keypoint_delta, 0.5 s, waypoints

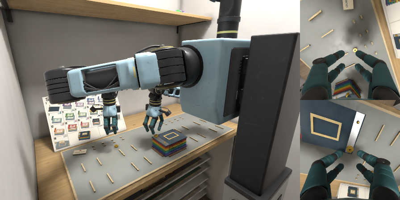R 13 385 761, -6 100 5, -61 0 -79, 32, tips 19 -24 131, 19 24 131, -19 24 131, -19 -24 131. L -195 375 736, 0 100 0, -10 0 99, 24, tips 18 20 131, 19 -20 131, -19 -20 131, -19 20 131. Base. Camera 501, 0 29 96, 100 1 0

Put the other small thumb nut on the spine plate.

R552503549509501487522501489t500500500i500500500m500500500r500500500 L532561523499500505500500496t500500500i500500500m500500500r500500501 B500500500
